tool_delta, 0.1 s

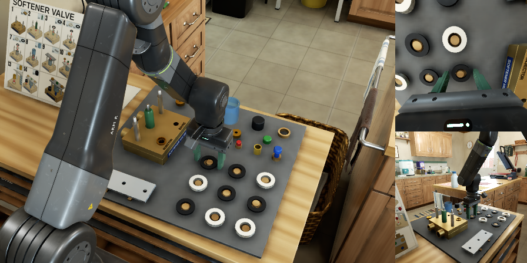R 26 817 709, 0 100 0, -90 0 44, 58. Base. Camera 1677, 0 71 71, 100 1 0

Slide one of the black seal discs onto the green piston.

R501500500500500500483
